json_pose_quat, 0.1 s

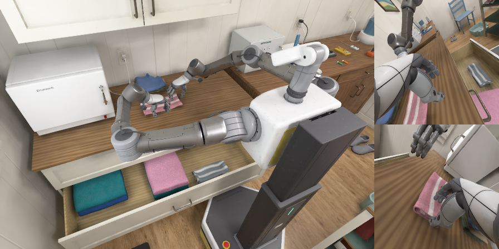R 686 204 490, 1 14 -99, 3 99 14, 49, tips 13 18 134, 25 83 135, 7 83 135, -11 84 131. L 531 360 537, 2 -14 -99, -14 98 -14, 49, tips 13 -18 134, 25 -83 135, 7 -83 135, -11 -84 131. Base. Camera -358 633 1375, 63 -31 -71, -42 -91 3
{"right": {"position": [0.686, 0.204, 0.490], "rotation": [0.002, 0.017, 0.998, 0.068], "gripper": 0.049, "thumb": [0.013, 0.018, 0.134], "index": [0.025, 0.083, 0.135], "middle": [0.007, 0.083, 0.135], "ring": [-0.011, 0.084, 0.131]}, "left": {"position": [0.531, 0.360, 0.537], "rotation": [0.003, -0.071, 0.995, -0.069], "gripper": 0.049, "thumb": [0.013, -0.018, 0.134], "index": [0.025, -0.083, 0.135], "middle": [0.007, -0.083, 0.135], "ring": [-0.011, -0.084, 0.131]}, "base": [0.000, 0.000, 0.000]}

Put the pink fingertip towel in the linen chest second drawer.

{"right": {"position": [0.686, 0.204, 0.488], "index": [0.025, 0.084, 0.135]}, "left": {"ring": [-0.012, -0.084, 0.131]}}
